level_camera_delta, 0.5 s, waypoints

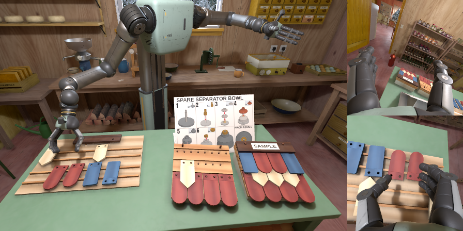R -473 538 569, 4 75 -66, -95 -17 -26, 62, tips 0 -40 145, 23 39 147, 0 39 147, -23 39 147. L 550 112 920, 20 7 -98, -93 -30 -21, 126, tips 0 76 145, 23 -74 147, 0 -74 147, -23 -74 147. Base. Camera 654, 0 54 84, 100 0 0

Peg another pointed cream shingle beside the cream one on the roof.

R360548547506494506501t500500500i500500500m500500500r500500501 L499500500i500500500m500500500r500500500 B500500500
